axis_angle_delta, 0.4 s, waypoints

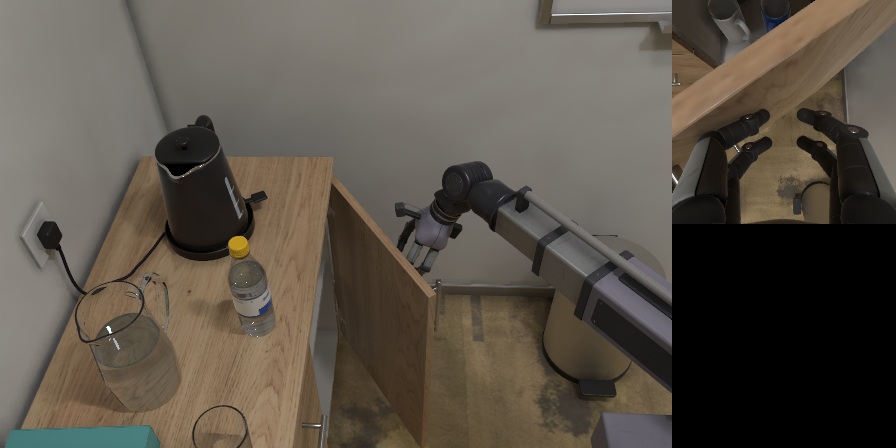R 544 517 635, 1 43 -90, 100 0 0, 29, tips 18 -23 146, 18 22 147, -18 23 147, -18 -23 146. Camera -369 512 1693, 69 11 -72, 9 -99 -7

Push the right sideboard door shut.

position: -4.7 7.5 0.9; rotation: 1.00 0.05 0.07 0.7; gripper: 2.9; thumb: 0.0 0.0 0.1; index: 0.0 0.0 0.0; middle: 0.0 0.0 0.0; ring: 0.0 0.0 0.0
